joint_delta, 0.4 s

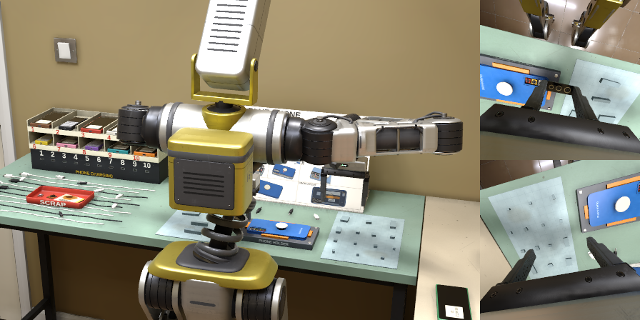R joints 95 72 -105 131 -96 81 -119, 324 -265 122, 0 0 -100, 4 100 0, 100. L joints 74 18 -97 125 -110 89 -74, 254 17 70, 0 0 -100, 4 100 0, 49. Torso joints 420. Base. Camera -1453 -405 871, 91 22 -34, 24 -97 1

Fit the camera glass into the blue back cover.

L499403512396514501491496 B500500500
